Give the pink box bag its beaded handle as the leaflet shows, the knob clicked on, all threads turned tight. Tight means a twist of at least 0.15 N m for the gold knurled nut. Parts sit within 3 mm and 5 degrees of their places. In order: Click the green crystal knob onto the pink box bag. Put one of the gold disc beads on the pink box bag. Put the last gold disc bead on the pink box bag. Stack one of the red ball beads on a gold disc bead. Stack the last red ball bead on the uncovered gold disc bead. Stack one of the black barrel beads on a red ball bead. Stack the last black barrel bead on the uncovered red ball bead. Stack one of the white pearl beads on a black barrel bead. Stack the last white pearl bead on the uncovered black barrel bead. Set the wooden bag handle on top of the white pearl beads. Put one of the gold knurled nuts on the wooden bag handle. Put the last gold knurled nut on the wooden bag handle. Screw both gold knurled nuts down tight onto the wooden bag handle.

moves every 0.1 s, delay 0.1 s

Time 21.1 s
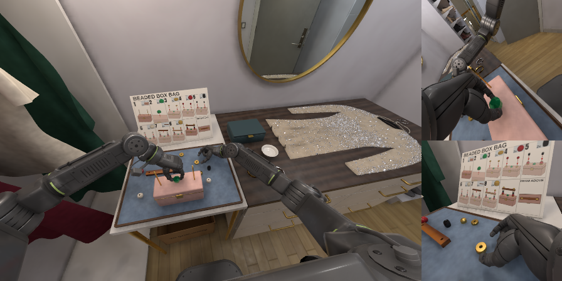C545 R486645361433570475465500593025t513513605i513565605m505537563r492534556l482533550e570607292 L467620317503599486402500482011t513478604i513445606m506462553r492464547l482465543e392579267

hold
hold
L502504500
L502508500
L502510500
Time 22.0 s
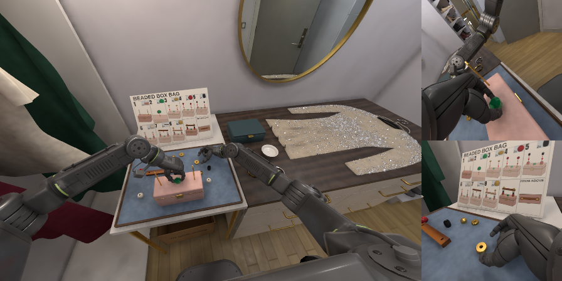C545 R486645361433570475465500594025t513513605i513565605m505537563r492534556l482533550e570607292 L467624317503599486402500482011t513478604i513445606m506462553r492464547l482465543e393581267

L500503499t500501500i500499500
Lt500501500i500499500
Lt500502500i500498500
Lt500502500i500498500
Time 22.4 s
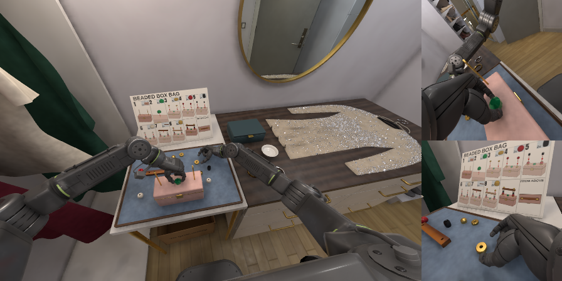C545 R486645361433570475465500594025t513513605i513565605m505537563r492534556l482533550e570607292 L467625317503599486402500482014t513480604i512444606m506462553r492464547l482465543e393582267

L500499499t500505500i501493500m500500501r500500501l500500501
L500496499t500508500i501489500m500501505r500501504l501502502
L500492498t500497500i500503500m500501509r500502508l501502507
L500488498i499505500
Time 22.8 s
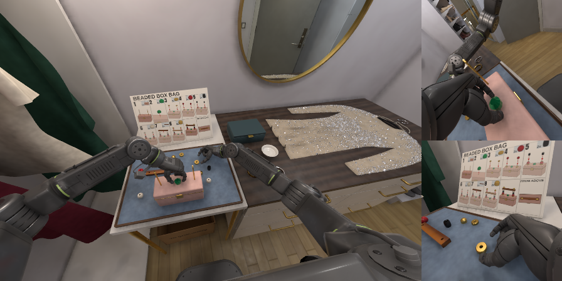C545 R486645361433570475465500594025t513513605i513565605m505537563r492534556l482533550e570607292 L467624317503599486402500482023t513485604i513435606m506463556r492465550l482467544e393581267

L500486498
L500488499t499495500i500506500
L500492499i500506500
Lt500496500i501507500
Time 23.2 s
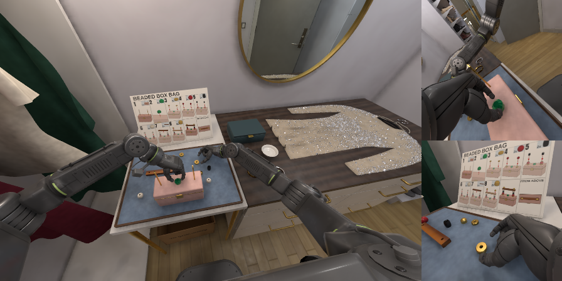C545 R486645361433570475465500594025t513513605i513565605m505537563r492534556l482533550e570607292 L467620317503599486402500482011t513478604i513444606m506463562r492466555l482467550e392580267

Lt500496500i501507500
L501500499t500496500i501506500
Lt500496500i501507500
Lt500496500i501506499
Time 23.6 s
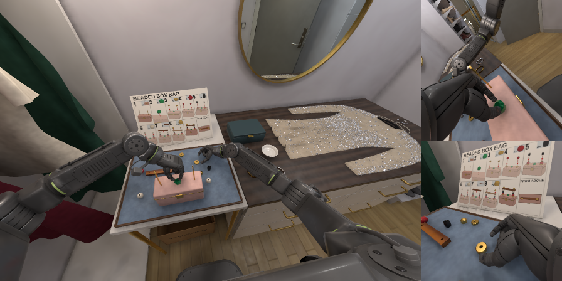C545 R486645361433570475465500594025t513513605i513565605m505537563r492534556l482533550e570607292 L467620317503599486402500482003t513473604i514452606m506463562r492466555l482467550e392580267

L500500499t500496500i500505499
Lt500495500i500503499
L500500499t500495500
R498502498 L500503499t500495500
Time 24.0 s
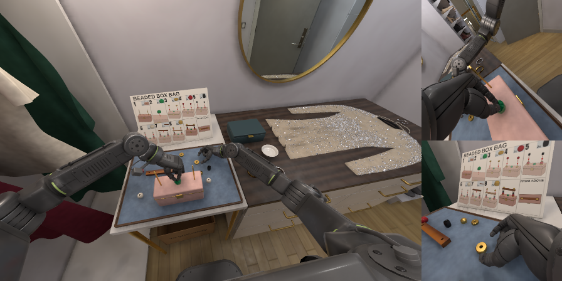C545 R486645361433570475465500594025t513513605i513565605m505537563r492534556l482533550e570607292 L467620317503599486402500482000t513468605i514457605m506463562r492466555l482467550e392580267

R496505497 L500507499t500498499e500499501
R494508495 L500509499t500493498i501507498m500500499r500500499e500499501
R492510495 L499510499t501489496i502511496m500500497r500500497l500500498e501502500
R492510496 Lt501487495i502512495
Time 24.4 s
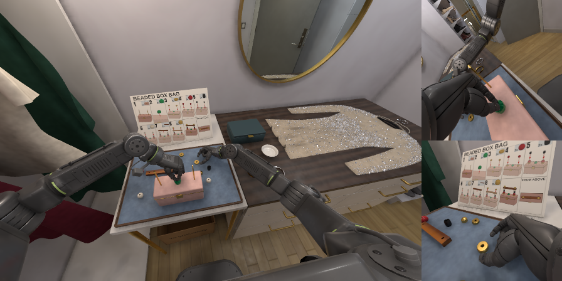C545 R485647360433570475464500593025t513513605i513565605m505537563r492534556l482533550e568608292 L467621318503599487402501482000t513467605i514458605m506463561r492466555l482467550e392579268

R492509497t500504500i500497500 Lt501492497i501507497m500500497
R493507498t500506500i500495500 L498506499m500500497r500500498l501500498
R495504498t500506500i500495500 L498502499
R497502499t500505500i500495500 L498497498r500499498l500499498
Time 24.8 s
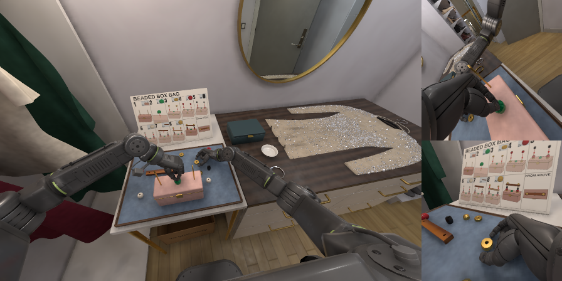C545 R482650360433570475464500593019t513518605i513562605m505537563r492534556l482533550e566609292 L467621318503599487402501482000t513467604i514459605m506463557r492466552l483467547e392580268

Rt500504500i500495500 L499492498
Rt499505500i500495500 L499492498t501491497i501508497m500500499
Rt499506500i500494500 Lt501490496i502509496m500499498r499499499l500499499
Rt499506500i500494500 L500497499t501488496i502511496r500499498
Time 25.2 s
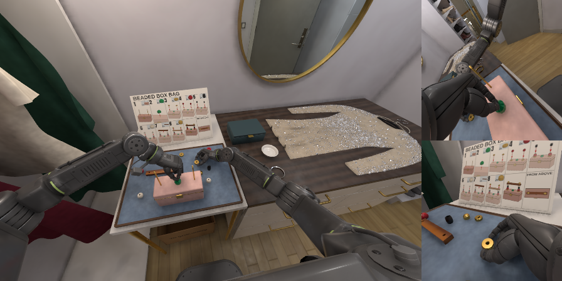C545 R482650359433570475465500594014t514521605i513558606m505537563r492534556l482533550e566609291 L467619317503599486402500482000t512466604i514458605m506463556r492465550l482466545e392579267

Rt499503499i500497499 Lm500500498l500499498
Rt500507498i501492498m500500499r500500499l500500499 Li502512495m500500498r500499498
Rt500511496i501488496m500500497r500500497l500500498 Lt502487496
Rt500514496i501487496l501500498 Lt502491497i501507497m500499498r499499498l500500499
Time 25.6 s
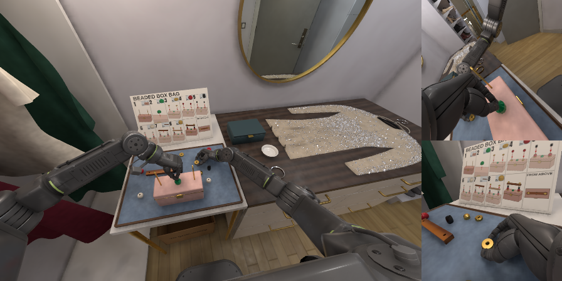C545 R482650359433570475464500593012t513522605i513556606m505537562r492534555l482533550e566609291 L467619317503599486402500482000t511466604i514459605m506463554r492464548l482465544e392579267

Ri502487496m500500497r500500497l501500498 Lt502495498i501503499m500500501r499500500l501500500
Rm500500497l501500498 Li501503499m500501502r500501502l500501501
R501499498r500500498l500500498 L501500500t501496499i501503499m500501503r500500501l500500501
R501492496m500500497r500500498l500500498 L501500506499497499500t501502500i500497501m500500503r500500501l501501503
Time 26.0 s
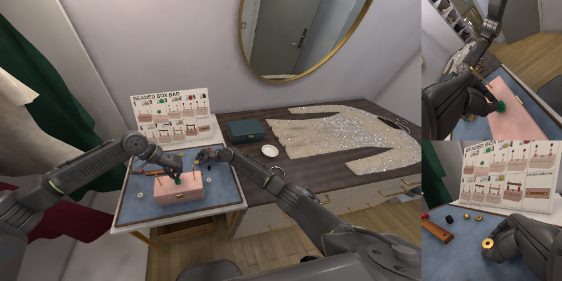C545 R482650359433570475465500594011t513523604i513556605m505537558r492534552l483533547e566609291 L467619317503599486402500482000t512466604i515458605m506463554r491465548l482466544e392579267

R501482493t500511497i501489497r500500498l500500498 L500500514498494498500t500513500i498485501m500500505r500500503l501501503
R501465486500499500500t501507498i501492498m500500498r500500498 L499501525497489497500t500520500i498478500m500501506r500502506l501502504
R502452478500498500500t501507499i501493499m500501498r500501499l500501499 L498502532496484495500t500518500i499480499m499500505r500501503
R503443471500497501500t501509498i501492498 L497505535495481494500m499500502r500500502l500501502
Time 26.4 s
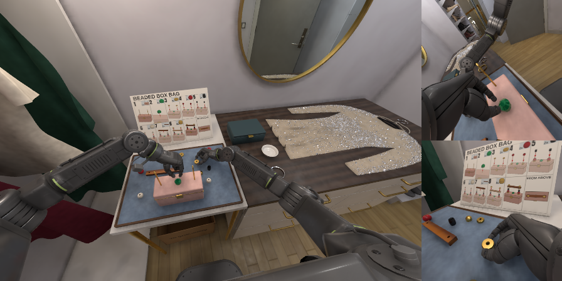C545 R482643356433570474464500593012t513522604i513556605m505537555r492534549l482533545e572608290 L467619323506598484404502474015t512481605i513441606m506464561r491466553l482467548e394580269

R503439466500497501500t501510498i501490498r499501499 L495507534495479493500i500496500m500500501r500500502
R503439463500496501500t501511498i501489497l500501499e526487500 L493510531495478493500l500500501
R504439462500496500500t501512497i501488496m500500499r500501499 L492512528495478493500
R505441460500496500500t502513497i502487496r500501499l500501499 L490514524495478493500t501499500i500501499
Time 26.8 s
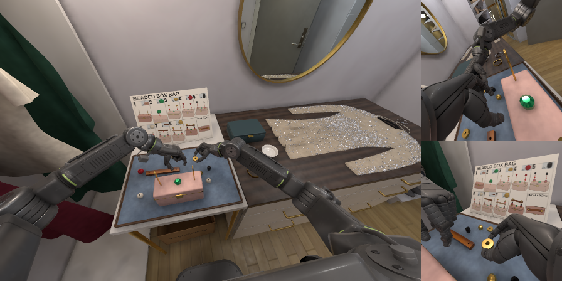C545 R483623345434570473461500592012t513522605i513556606m505538554r491535549l482534544e581604289 L465622335519596480413507451026t512487604i513434606m505464562r492466555l482468549e397582271

R505442459500496500500r500501499 L490515522495478493500
R503448454t501513496r500501499 L489517520495478493500t500499500e502507498
R501455452499497500500l500500499 L489517520495478493500
R499471457 L490517520494478494500
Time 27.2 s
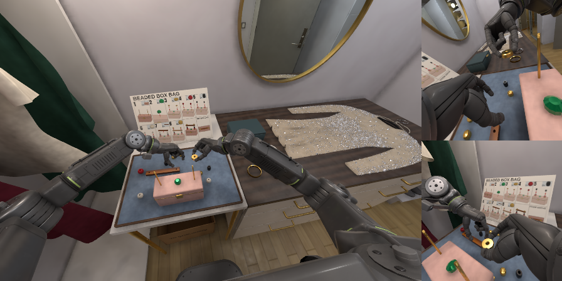C545 R485605331435570471459499591012t514522605i513555605m505538553r492536547l482535543e587600290 L462627343532593480429510430025t513487604i513435605m505464562r492466555l482468550e397585270

R498485466 L491515521494478493500
R498495480 L493514522495478493500
R498499490500499501500 L493514523495478493500
L494514523495478494500
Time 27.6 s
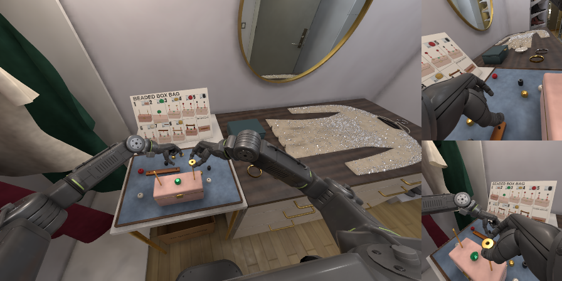C545 R484599321435570469457500590012t514522604i513555605m505538553r492536547l481535543e588600289 L459632351545588484450509414024t512486604i513435605m505464562r492466555l482468550e400588270

Rt500509498i501491498 L494514524494478493500
Rt500506499i500494499l501500501 L494514525495478493500
Rm500500502r500499501l501500502 L493516527495478493500
Rm500499502r500499502 L492518529495479494500
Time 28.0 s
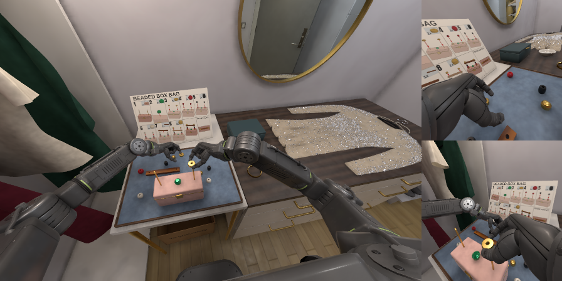C545 R484599321435569469457500590012t513522605i512556606m505538553r492536547l482535543e588600289 L457637359555583491475506403024t512486604i513435605m505464562r492466555l482468550e404590272

Ri501493498l500499502 L490519529495480494500
L490517525496484495500
L492513519497488497500
L495508511
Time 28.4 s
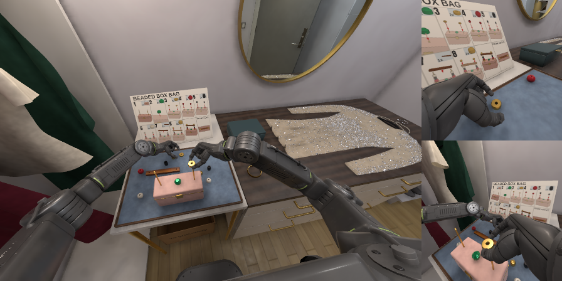C545 R484599321435569469457500590012t513522605i512556605m505537555r492535549l482534545e588600288 L454643369562578499497501400024t512486604i513435605m505464562r492466555l482468550e411592276

hold
L499500500500499500500
hold
hold
hold
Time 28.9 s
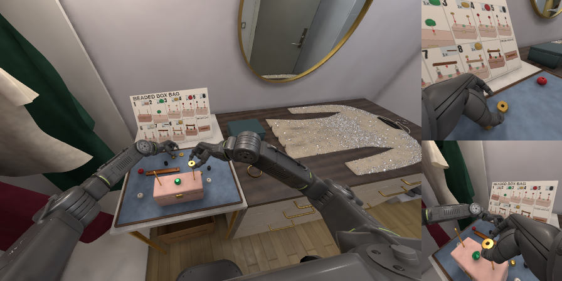C545 R484599321435569469457500590012t513522605i512556605m505537555r492535549l482534545e588600289 L453645372563578500501500400024t512486604i513435605m505464562r492466555l482468550e412592277

hold
R501500499 L503502499
R501502499 L505505499
R501503499 L507508500
R501504499 L508509500
R500505499 L508509499
